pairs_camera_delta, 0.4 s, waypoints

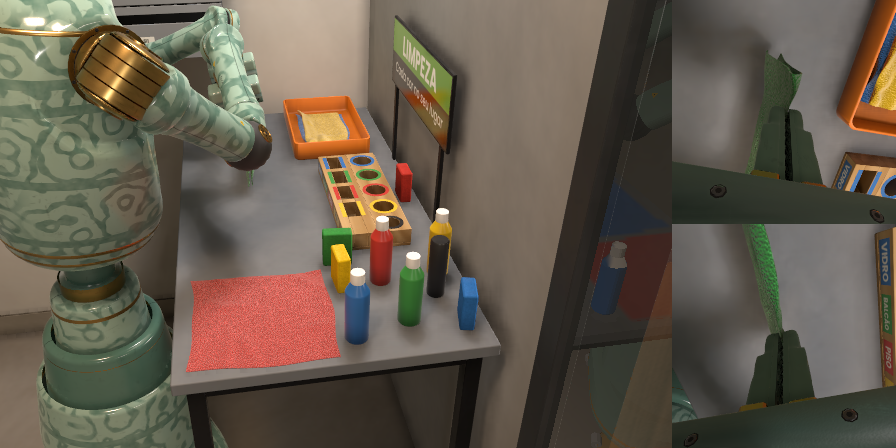R -205 -212 1516, 16 76 63, 97 -24 5, 2. L -235 -299 1658, 13 75 65, 97 -23 7, 2. Base. Camera 763, 0 -85 -52

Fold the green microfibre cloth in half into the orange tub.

R: position x=+25 y=-26 z=-7 rotation rx=+2.8 ry=+3.2 rz=-6.2 grip=-2 | L: position x=+27 y=-26 z=-6 rotation rx=+4.2 ry=+3.0 rz=-6.7 grip=-1 | base forward=+0 left=+0 turn_left=+0.0
